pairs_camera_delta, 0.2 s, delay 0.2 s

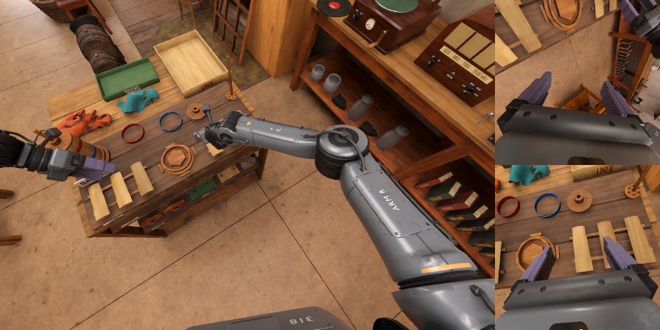R -165 -145 789, -35 -26 90, 85 -50 19, 94. L -447 22 589, 60 27 75, 80 -25 -55, 94. Base. Camera 1712, 0 -36 -93

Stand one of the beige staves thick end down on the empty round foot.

R: position x=+0 y=+14 z=+35 | L: position x=+0 y=+14 z=+35 | base forward=+0 left=+0 turn_left=+0.0
